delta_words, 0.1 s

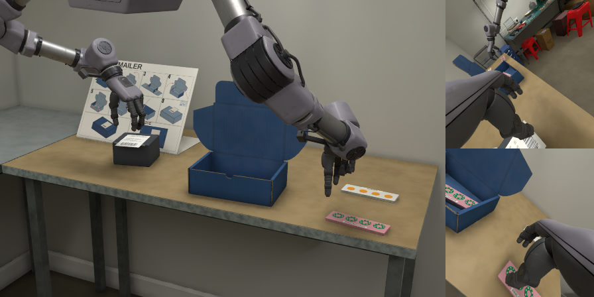R 274 530 1299, -1 100 0, 30 0 95, 66, tips 15 6 124, 24 87 125, 5 87 125, -11 40 66, -27 37 59. L -278 459 1581, 1 100 -1, -82 1 58, 66, tips 15 -7 125, 24 -87 125, 5 -87 126, -11 -40 66, -27 -38 59. Base. Camera 1415, 0 32 95, 100 -1 0

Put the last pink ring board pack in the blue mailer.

R right 43 down 6 near 31 cw 3 tipright 1 open 1t500500500i500500500m500500500r500500500l500500500 L tipaway 0 open 1t500500500i500500500m500500500r500500500l500500500 B500500500
